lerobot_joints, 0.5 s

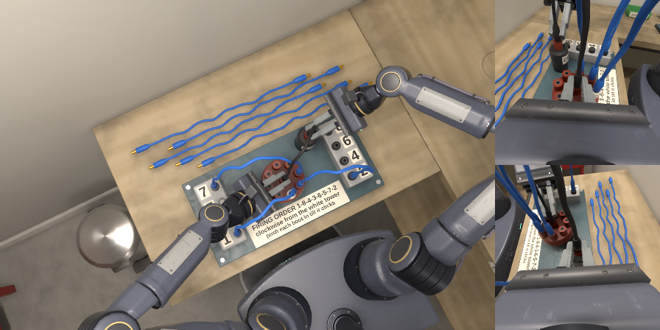R joints 57 43 65 102 -5 57 -87, 446 -140 127, 0 81 -59, 100 0 0, 15. L joints 38 41 54 128 35 15 -112, 374 -19 105, 12 -88 -47, -99 -14 0, 14. Torso joints 513. Base. Camera 296 116 1138, 14 -7 -99, -44 -90 0
{"right_j1.pos": 57.0, "right_j2.pos": 43.0, "right_j3.pos": 65.0, "right_j4.pos": 101.9, "right_j5.pos": -5.3, "right_j6.pos": 56.6, "right_j7.pos": -86.8, "right_grip.pos": 14, "left_j1.pos": 37.7, "left_j2.pos": 40.9, "left_j3.pos": 53.9, "left_j4.pos": 127.8, "left_j5.pos": 35.2, "left_j6.pos": 15.4, "left_j7.pos": -112.3, "left_grip.pos": 12, "t1.pos": 512.8, "forward.pos": 0.0, "left.pos": 0.0, "turn_left.pos": 0.0}

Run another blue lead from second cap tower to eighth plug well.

{"right_j1.pos": 57.1, "right_j2.pos": 43.0, "right_j3.pos": 65.1, "right_j4.pos": 101.7, "right_j5.pos": -5.2, "right_j6.pos": 56.8, "right_j7.pos": -86.9, "right_grip.pos": 16, "left_j1.pos": 38.2, "left_j2.pos": 40.9, "left_j3.pos": 54.4, "left_j4.pos": 127.8, "left_j5.pos": 35.3, "left_j6.pos": 15.2, "left_j7.pos": -112.6, "left_grip.pos": 26, "t1.pos": 513.3, "forward.pos": -0.1, "left.pos": -0.1, "turn_left.pos": 0.0}
